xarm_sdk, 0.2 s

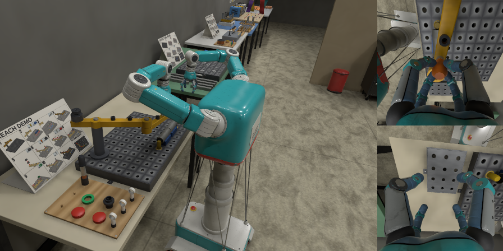R 395 -315 179, 0 1 -100, 54 84 1, 80, tips 0 -47 123, 47 0 123, 0 47 123, -47 0 123. L 363 85 222, -1 1 -100, 61 79 0, 22, tips 0 17 123, 18 0 123, 0 -18 123, -17 0 123. Base. Camera -277 1207 868, 34 -79 -50, -90 -43 7
right.set_servo_cartesian([395.0, -315.0, 178.7, 179.6, 0.0, 147.2])
right.set_gripper_position(542)
right.move_thumb(0.0, -46.7, 123.3)
right.move_index(46.9, 0.0, 122.7)
right.move_middle(0.0, 47.1, 122.9)
right.move_ring(-47.2, 0.0, 123.0)
left.set_servo_cartesian([362.7, 84.9, 221.8, -180.0, -0.7, 142.4])
left.set_gripper_position(147)
left.move_thumb(0.0, 17.4, 122.8)
left.move_index(18.3, 0.0, 122.6)
left.move_middle(0.0, -17.8, 122.9)
left.move_ring(-16.9, 0.0, 122.7)
base.move(0.0, 0.0, 0.0)

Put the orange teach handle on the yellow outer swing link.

right.set_gripper_position(541)
right.move_index(47.4, 0.0, 122.6)
right.move_middle(0.0, 47.0, 122.8)
right.move_ring(-47.3, 0.0, 122.9)
left.set_servo_cartesian([361.5, 84.8, 219.0, -179.5, 0.0, 141.4])
left.set_gripper_position(46)
left.move_thumb(0.0, 3.4, 115.3)
left.move_index(-1.6, 0.0, 111.5)
left.move_middle(0.0, 3.4, 111.4)
left.move_ring(3.4, 0.0, 111.3)
